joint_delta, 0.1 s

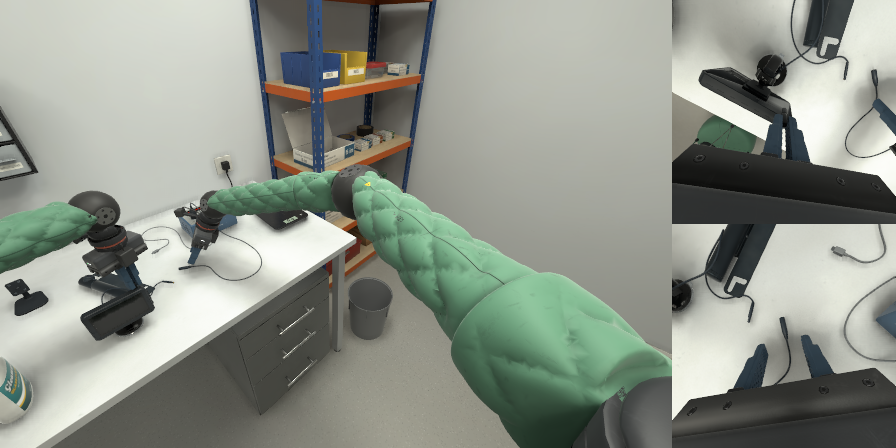R joints 86 12 -110 53 125 -48 127, 1019 66 805, 9 51 -85, 98 -18 0, 48. L joints 83 41 -89 94 84 -87 -86, 837 194 900, -1 -1 -100, 66 -76 0, 7. Torso joints 654. Base. Camera 147 -37 1432, 74 -37 -56, -44 -90 1

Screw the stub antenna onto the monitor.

R500500500499500500500500 L501501497502499504223493 B500500500
